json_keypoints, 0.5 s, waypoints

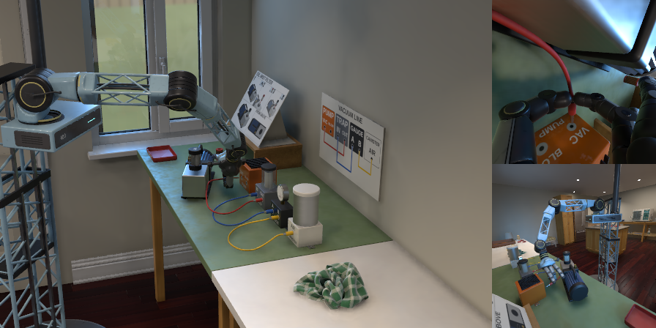R 538 634 50, -36 53 -77, -39 67 64, 1, tips 0 -16 158, 30 110 168, 0 9 161, -30 110 168. Base. Camera 1467 -2114 1218, -27 89 -36, 96 29 0
{"arm": {"points": [581.4, 571.0, 142.0, 541.8, 626.9, 42.9, 533.6, 641.1, 56.5], "thumb": [0.0, -15.8, 158.4], "index": [30.3, 110.4, 167.7], "middle": [0.0, 8.9, 160.7], "ring": [-30.3, 110.4, 168.0]}, "base": [0.0, 0.0, 0.000]}

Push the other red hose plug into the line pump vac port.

{"arm": {"points": [583.3, 574.0, 137.9, 548.2, 633.7, 39.3, 540.1, 646.7, 52.1], "thumb": [0.0, -10.7, 156.0], "index": [30.3, 110.5, 167.5], "middle": [0.0, 3.3, 157.1], "ring": [-30.3, 110.3, 167.3]}, "base": [-0.2, 0.0, 0.001]}
